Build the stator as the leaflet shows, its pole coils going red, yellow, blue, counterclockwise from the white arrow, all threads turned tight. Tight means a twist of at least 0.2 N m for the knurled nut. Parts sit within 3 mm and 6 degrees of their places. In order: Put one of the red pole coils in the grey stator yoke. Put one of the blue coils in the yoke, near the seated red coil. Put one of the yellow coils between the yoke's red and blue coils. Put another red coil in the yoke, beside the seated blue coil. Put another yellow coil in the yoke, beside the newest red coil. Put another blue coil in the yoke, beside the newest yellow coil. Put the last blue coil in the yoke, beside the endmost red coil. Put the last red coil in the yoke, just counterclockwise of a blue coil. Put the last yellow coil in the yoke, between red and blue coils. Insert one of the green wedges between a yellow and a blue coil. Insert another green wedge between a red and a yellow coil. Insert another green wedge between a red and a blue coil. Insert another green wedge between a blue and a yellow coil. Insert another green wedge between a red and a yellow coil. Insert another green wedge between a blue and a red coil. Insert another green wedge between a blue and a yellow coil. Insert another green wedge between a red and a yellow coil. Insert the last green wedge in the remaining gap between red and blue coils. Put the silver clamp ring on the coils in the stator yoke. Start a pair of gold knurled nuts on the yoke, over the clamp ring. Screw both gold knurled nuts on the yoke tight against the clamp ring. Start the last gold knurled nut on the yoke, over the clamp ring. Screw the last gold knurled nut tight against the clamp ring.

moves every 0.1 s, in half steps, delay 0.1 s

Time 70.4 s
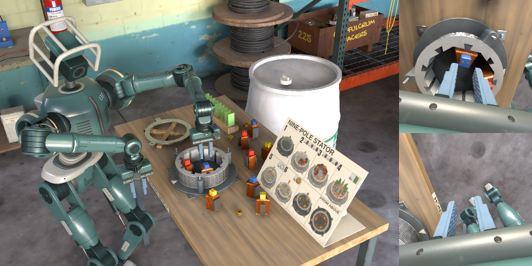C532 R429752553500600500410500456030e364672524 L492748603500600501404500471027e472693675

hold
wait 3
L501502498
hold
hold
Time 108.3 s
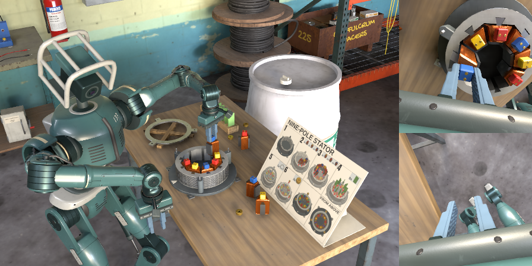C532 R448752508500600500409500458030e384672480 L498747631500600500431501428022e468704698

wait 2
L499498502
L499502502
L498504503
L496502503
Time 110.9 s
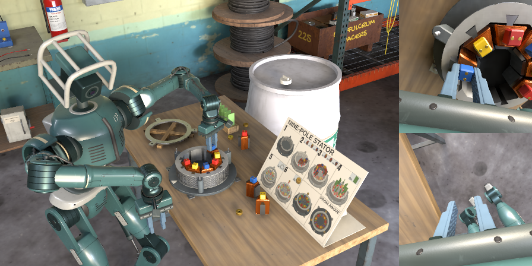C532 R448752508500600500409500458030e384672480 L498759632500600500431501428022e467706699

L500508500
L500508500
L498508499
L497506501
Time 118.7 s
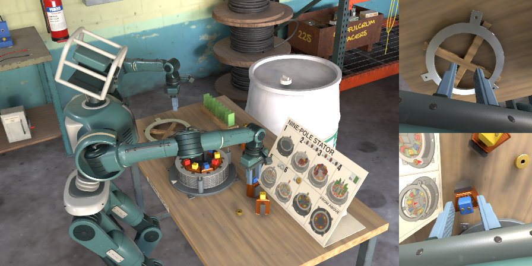C532 R536763581500600500427500432039e478690536 L456748706500600500494500400030e390705738

hold
R500500500500500500461
hold
hold
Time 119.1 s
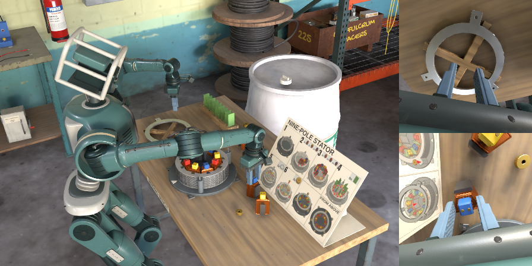C532 R536764581500600500427500432031e478690536 L456748706500600500494500400030e390705738

hold
hold
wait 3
R497484501
R493466505500496500500
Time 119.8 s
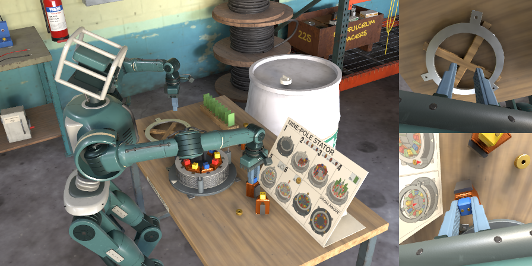C532 R536764581500600500427500432020e478690536 L456748706500600500494500400030e390705738

R477436517500490500500e489456496
R455412532500486500500e481438494
R433408545500482500500e475432491
R420416554500478500500e474438493
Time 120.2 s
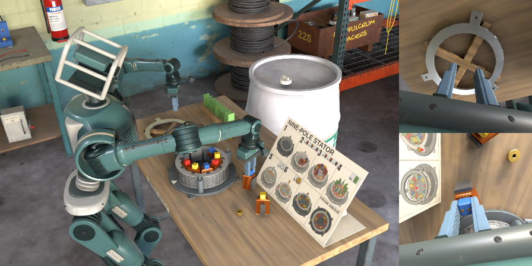C532 R531754584500600500431500427020e476682535 L456748706500600500494500400030e390704738

R409426559500476500500e474444497
R406434562500474500500e475450504
R404440565500472500500e476454510
R402444564502472501500e478456515
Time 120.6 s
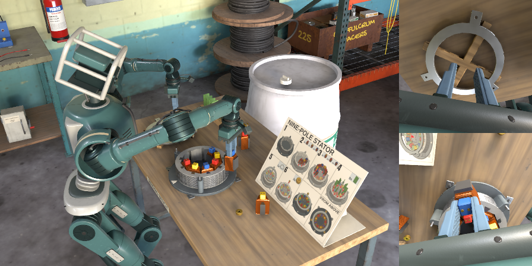C532 R513739595500600499444499417020e471671534 L456748706500600500494500400030e390705738

R399448565502474501500
R398454567500474500500
R397460569500476500500
R397470569502478501500e481470542
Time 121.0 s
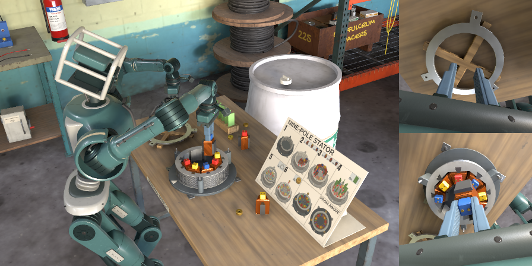C532 R492729608500600499461499408020e467662539 L456748706500600500494500400030e390704738

R403496563502480501500e486480545
R415526553500482500500e494492547
R450560532e509510537
R482576513e516522525
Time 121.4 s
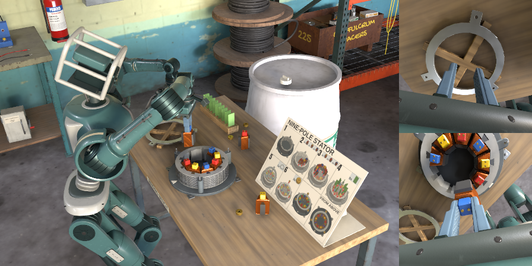C532 R472729621500600499475499403020e464658548 L456748706500600500494500400030e390705738

R499566502501500503500e517524514
R500544500e511518509
R500518500
hold
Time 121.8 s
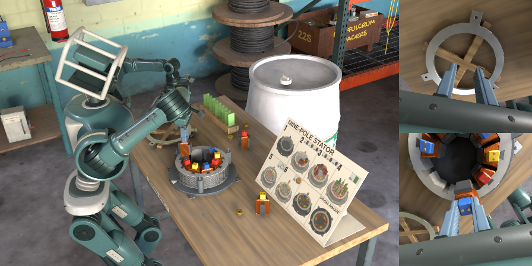C532 R470742622499600499477499403020e467662552 L456748706500600500494500400030e390704738

R501496498
hold
hold
hold
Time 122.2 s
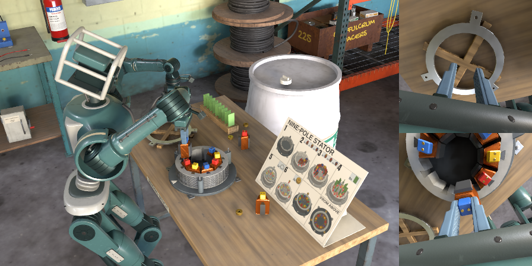C532 R470743622499600499477499403020e467663552 L456748706500600500494500400030e390705738

R500500500
R500504500
R498508499
R498508499
R499508497
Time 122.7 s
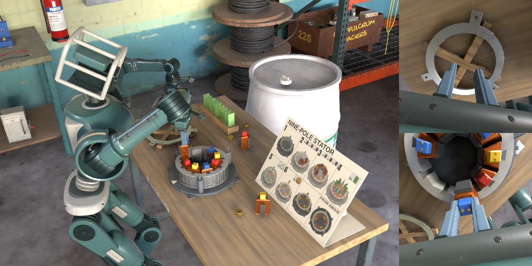C532 R470744622499600499476499403020e467663552 L456748706500600500494500400030e390705738

R501508498
R501510498
R500508500
R498508499
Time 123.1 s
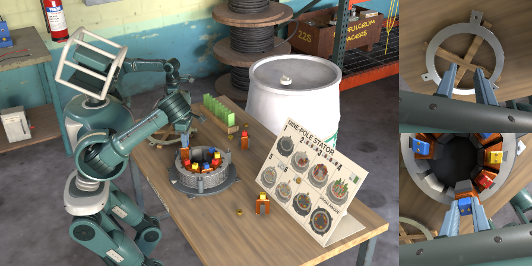C532 R470747621500600499476499403020e468664552 L456748706500600500494500400030e390705738

R498508499
R500508500
R500508500
R500508500
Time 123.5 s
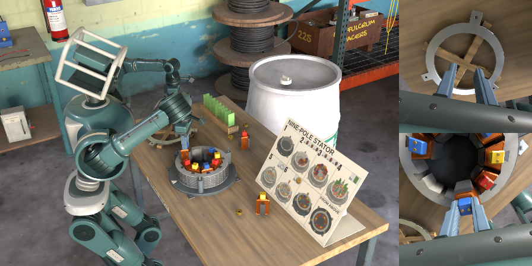C532 R470750622499600499477499403020e469665553 L456748706500600500494500400030e390705738

R498508499
R498506499
R497506501498500499500
R499508502
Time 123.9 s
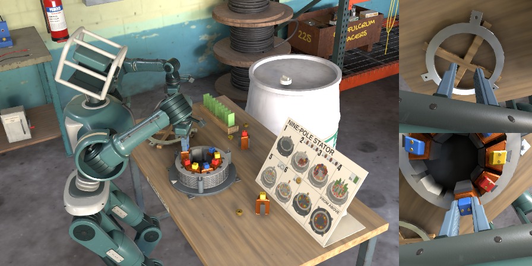C532 R470752621500600499476499403020e469666553 L456748706500600500494500400030e390705738

R500508500
R500506500
R500506500
R500508500
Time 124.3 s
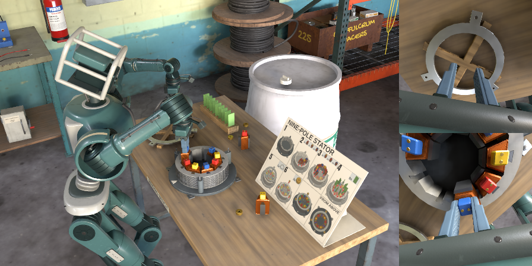C532 R470754622500600498476498403020e470667554 L456748706500600500494500400030e390705738

R500508500
R498508499
R498506499e497496505
R500506500
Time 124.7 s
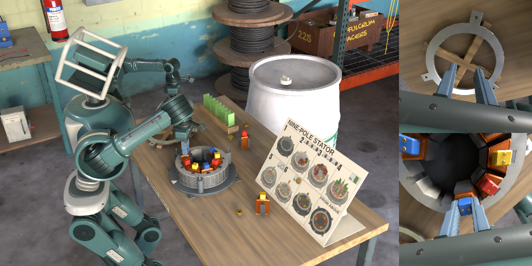C532 R470757621500600498476498403020e470668555 L456748706500600500494500400030e390705738

R500506500
R500508500
R498508499
R498508499
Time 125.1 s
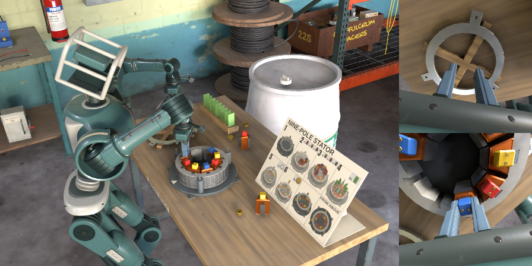C532 R470759621500600498476498403020e470668556 L456748706500600500494500400030e390705738

R500508500
R500508500
R500508500
R498506499
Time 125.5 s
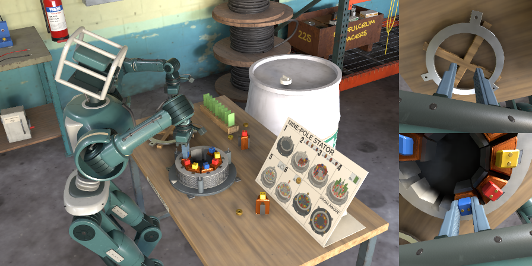C532 R470761621500600498476498403020e471669557 L456748706500600500494500400030e390705738

hold
hold
R500502500500500500510 L517500491500500500509
R500502500500500500507 L537498479
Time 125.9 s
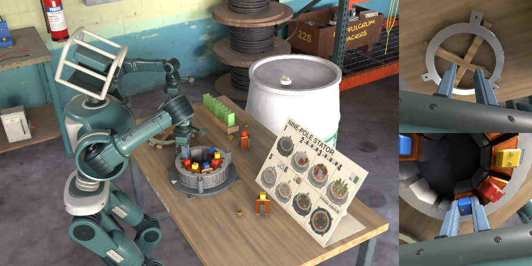C532 R470762621500600499476499403020e471670557 L456748706500600500494500400030e390705738

L568496465500502500500
R500498500 L595494453
R500482500 L614496440500502500500
R504460497 L620498437500502500500e628462455
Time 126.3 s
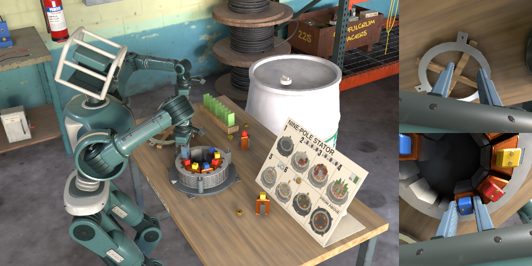C532 R470762621500600498476499403027e471670557 L472747698500600500493500400039e405699736

R514428487 L623498436501504498500e624466443
R529406473500498500512 L623498436e618476433
R555408451 L623502436501504498500e612486423
R579430429500496500500 L624504439e606492413
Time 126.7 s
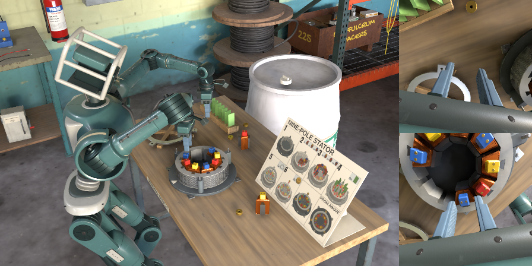C532 R474746618500600499477499403035e469665550 L498747685499600500490500400039e431693725

R594454415500496500500 L624508439
R599470409498494499500 L622510438499504497500
R600484407498494499500 L612518443
R603492406498494499500e500522447 L598524452
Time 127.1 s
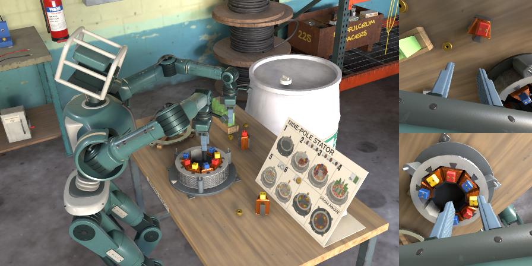C532 R493737601500600499481499402039e468665534 L523749672499600499488499401039e453693705

R601502405e503526458 L568530469502502497500
R600508407498496499500e506530464 L537528484
R600516407498494499500e508536473 L515518497
R599522409498494499500e512538484
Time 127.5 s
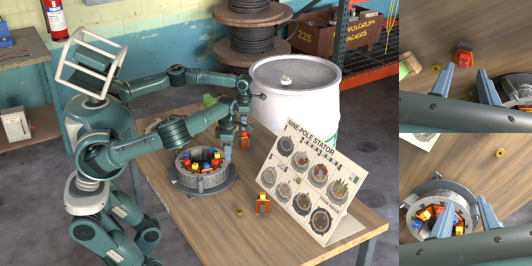C532 R514737582500600499485499401039e469671524 L535755666499600500487500401039e463698687

R597534408500496500500e517542491
R593542412500496500500
R581552424498496499500
R565558440498496499500 L500502500
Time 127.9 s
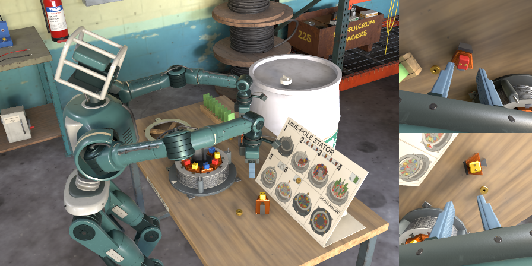C532 R532742565499600500488500401039e472680521 L535755666500600500487500401039e463698687

R543552464
R520540484
R506522497
R502508501
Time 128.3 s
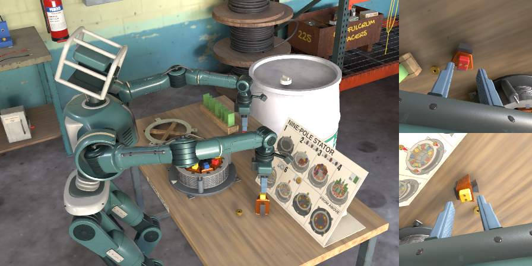C532 R542753557500600500490500401039e475689524 L535755666500600500487500401039e463699687

hold
hold
L502508501
L501518503
L500534504500498500500
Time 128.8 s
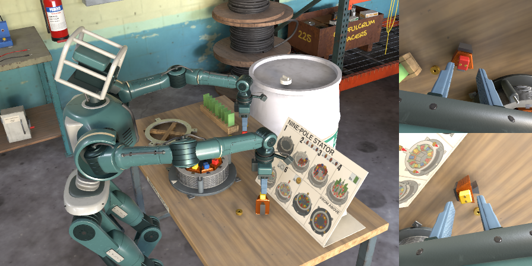C532 R542754557500600500489500401039e476689524 L535756666500600500487500401039e463699687

L499544506
L500540504
L501526503
L500512500
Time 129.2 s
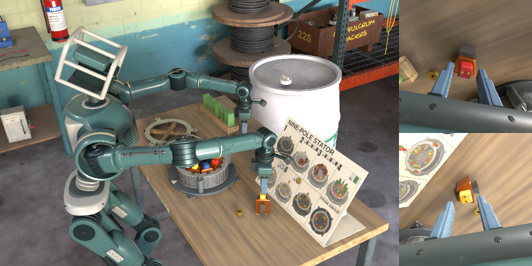C532 R542754557500600500489500401039e476689524 L535763667500600500488500401039e463703687

hold
hold
L500500500500500500461
hold
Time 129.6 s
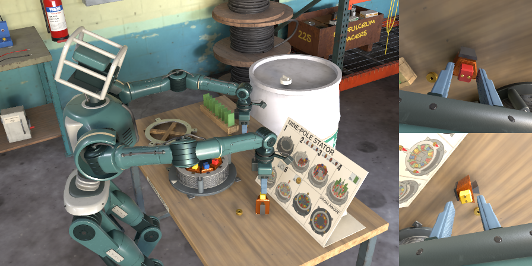C532 R542754557500600500489500401039e476689524 L535765667500600500488500401039e463704687

hold
hold
hold
hold
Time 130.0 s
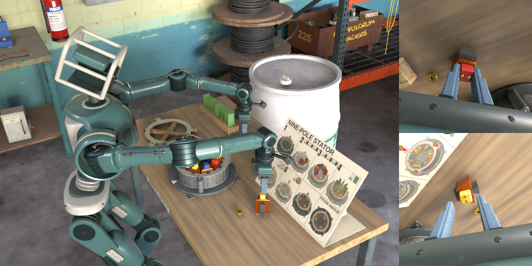C532 R542754557500600500489500401039e476689524 L535765667500600500488500401020e463704687

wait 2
L497486498500504500500
L491468495500512500500
L473436483500528500500e486456524
L451412468500544500500
L434404458500560500500
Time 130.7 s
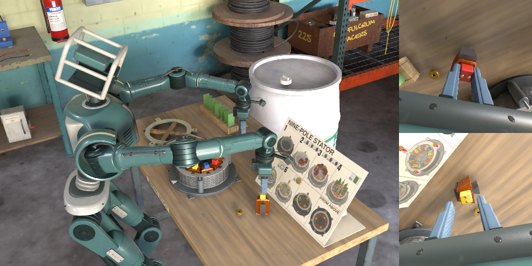C532 R542754557500600500489500401039e476689524 L533760666500600500478500402020e462700690

L424408451500572500500
L419412448500578500500e474452529
L417416444500582500500e477456521
L413420442502582501500e481462514
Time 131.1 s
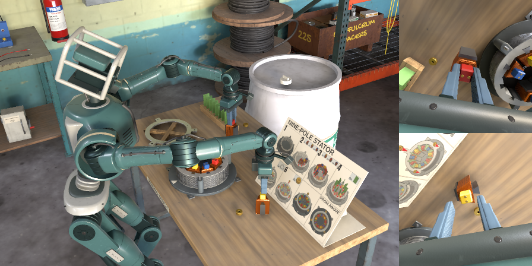C532 R542754557500600500489500401039e476689524 L518741656500600500435500424020e457689698

L411426441502582501500e483466509
L406436438499578502500e486468504
L404454437499574502500e490478501
L419504448500562500500e499502502
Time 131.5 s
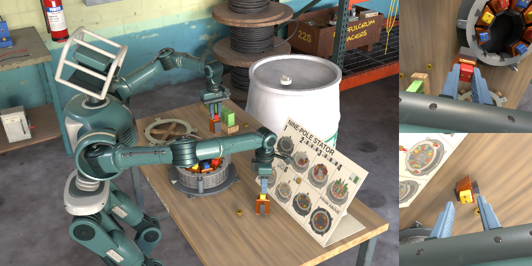C532 R542754557500600500489500401039e476689524 L500727644500600500404500472020e453682700

L441556462500546500500e506526506
L468592480499526502500e509540508
L489596491499510502500e510544506
L498574499e507534504
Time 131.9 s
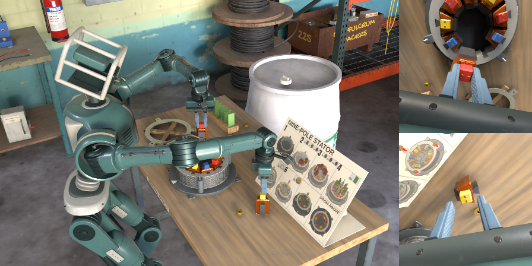C532 R542754557500600500489500401039e476689524 L488735635501600500400501506020e454686701

L500546500e503520502
L500518500
L498504499
hold
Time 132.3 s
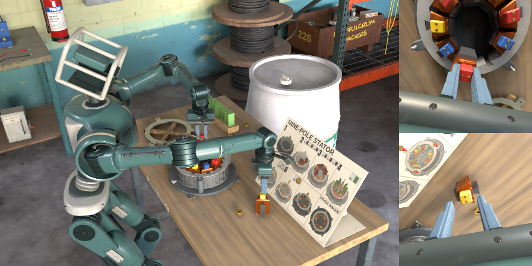C532 R542754557500600500489500401039e475689524 L488747635500600500400500506020e455691702

hold
hold
L500498504
L498500508
L498504508
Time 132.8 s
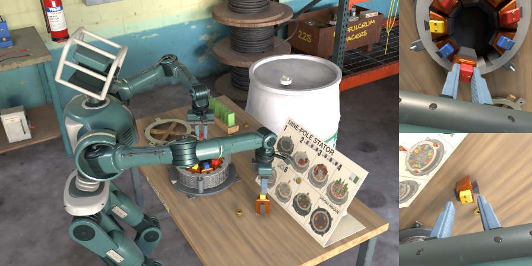C532 R542754557500600500489500401039e475689524 L488747635500600500400500506020e455691702

L499506502
L500508500
L500506500
L500506500
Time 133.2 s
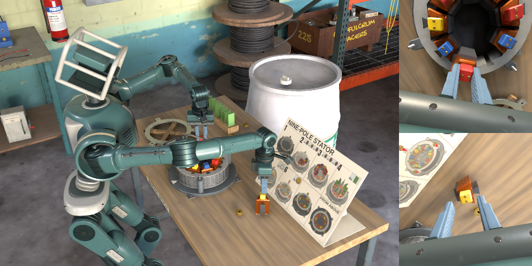C532 R542754557500600500489500401039e475689524 L488749636500600500400500506020e454692703

L500506500
L498508499
L500508500
L500508500
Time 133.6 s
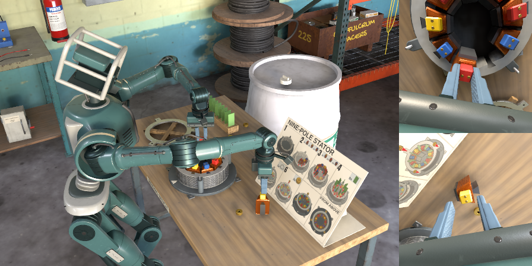C532 R542754557500600500489500401039e476689524 L488751636500600500400500506020e454694703

L500508500
L498508499
L500506500
L500506500
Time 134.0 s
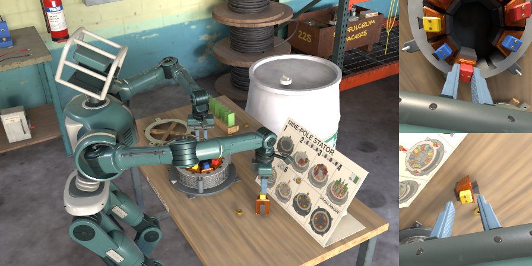C532 R542754557500600500489500401039e476689524 L488754636500600500400500506020e455695703

L500508500
L498508499
L498508499
L500506500
